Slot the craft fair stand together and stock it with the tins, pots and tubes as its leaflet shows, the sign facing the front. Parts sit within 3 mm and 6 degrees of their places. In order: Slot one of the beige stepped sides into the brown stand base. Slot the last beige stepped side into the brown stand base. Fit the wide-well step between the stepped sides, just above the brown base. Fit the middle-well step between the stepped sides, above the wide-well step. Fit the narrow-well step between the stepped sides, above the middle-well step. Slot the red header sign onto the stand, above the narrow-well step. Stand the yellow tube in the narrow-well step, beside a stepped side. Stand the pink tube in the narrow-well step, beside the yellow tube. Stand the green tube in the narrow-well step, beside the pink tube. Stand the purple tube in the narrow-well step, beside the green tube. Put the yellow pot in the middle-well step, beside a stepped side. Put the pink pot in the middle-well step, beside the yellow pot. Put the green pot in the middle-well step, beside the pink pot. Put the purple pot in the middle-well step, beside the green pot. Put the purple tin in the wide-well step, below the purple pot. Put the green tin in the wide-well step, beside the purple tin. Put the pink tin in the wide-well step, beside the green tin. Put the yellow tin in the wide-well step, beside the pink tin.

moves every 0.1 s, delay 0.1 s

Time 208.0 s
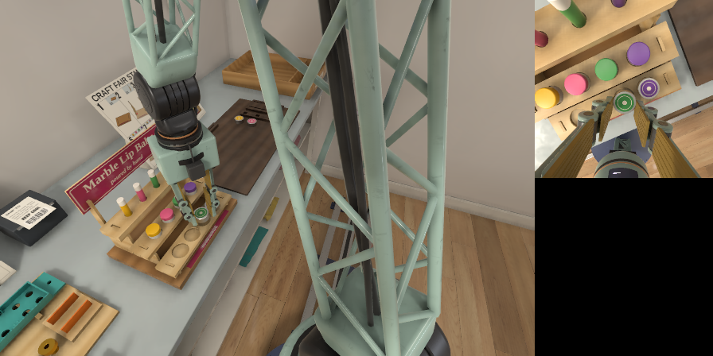C544 R458638359500600500582500557040e496450316 E462544

R500507500
R500507500
R500507500
R500504500
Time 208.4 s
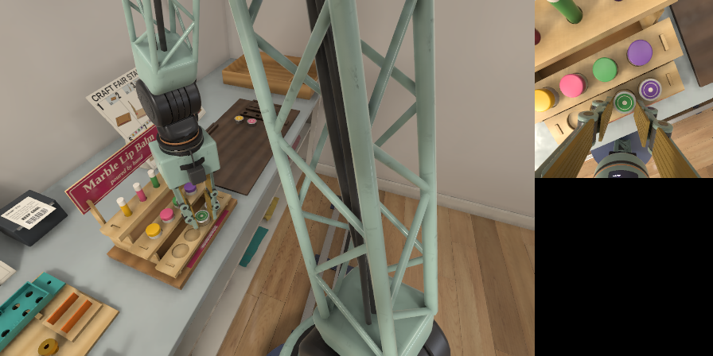C544 R458641359500600500582500557040e493452319 E462544

R500502500
hold
hold
R500500500500500500510
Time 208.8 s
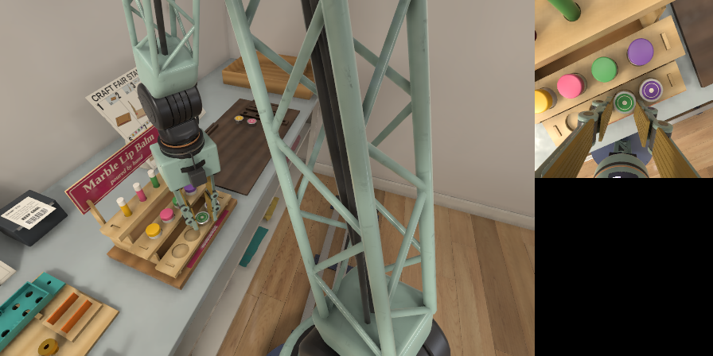C544 R458642359500600500582500557040e493452319 E462544

R500500500500500500507
hold
hold
hold
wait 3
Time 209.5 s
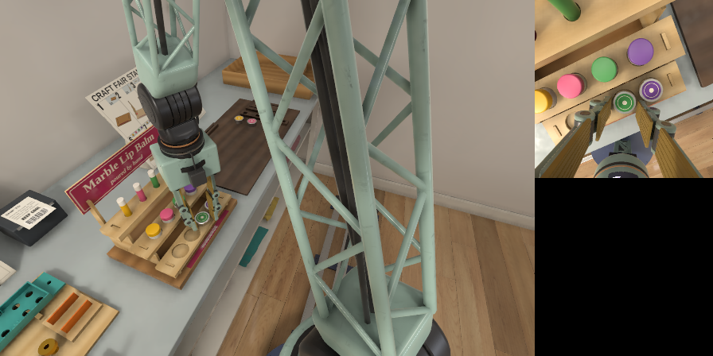C544 R458642359500600500582500557048e492452319 E462544

R500496500
R500490500
R503482507
R509477520
R517477535
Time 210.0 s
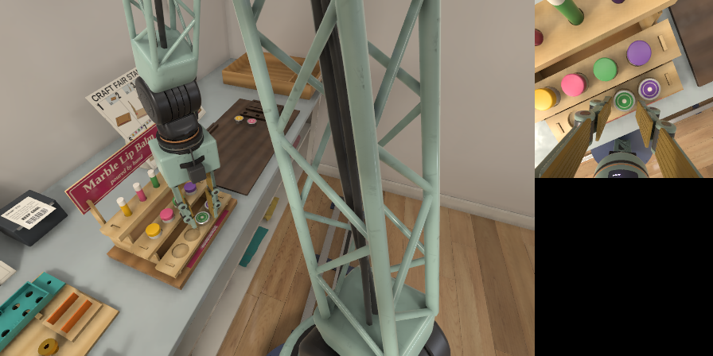C544 R458639360500600500582500557048e496451317 E462544

R521482546
R522489553
R522492555
R522495556
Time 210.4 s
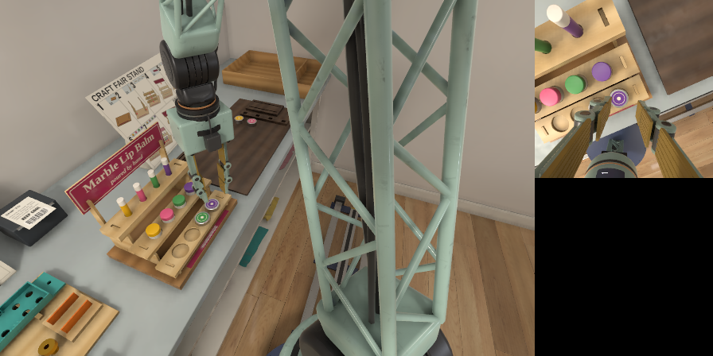C544 R465631377499600499582502557048e503450320 E462544

R521496557
R519497558502500498503
R517498558
R516499558502500498504
